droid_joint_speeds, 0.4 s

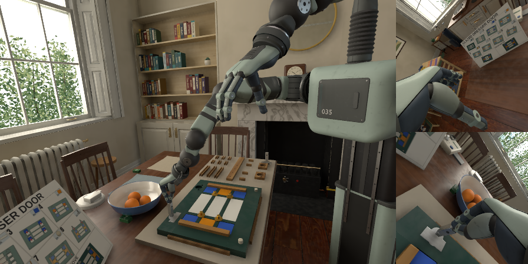R joints 94 19 38 64 53 12 14, 607 -316 115, -1 1 -100, 62 -79 -1, 0, tips 12 36 104, 19 40 105, 4 40 104, -9 36 48. L joints 157 0 30 95 29 -26 3, 557 71 483, 0 0 -100, -100 0 0, 81, tips 13 10 103, 18 -89 104, 3 -89 105, -11 -90 102. Torso joints 823. Base. Camera 802 386 539, -42 -88 -23, -90 44 -6

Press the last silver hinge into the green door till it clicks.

[0.21, 0.20, 0.08, 0.51, 0.43, 0.08, 0.40, 0.72, -0.004, -0.074, 0.015, 0.007, 0.055, 0.008, 0.002, 0.058, 0.009, 0.000, -0.005, 0.018, 0.00, 0.00, 0.00, 0.00, 0.00, 0.00, 0.00, 0.00, 0.000, 0.000, 0.000, 0.000, 0.000, 0.000, 0.000, 0.000, 0.000, 0.000, 0.000, 0.000, 0.001, 0.000, 0.000, 0.000]
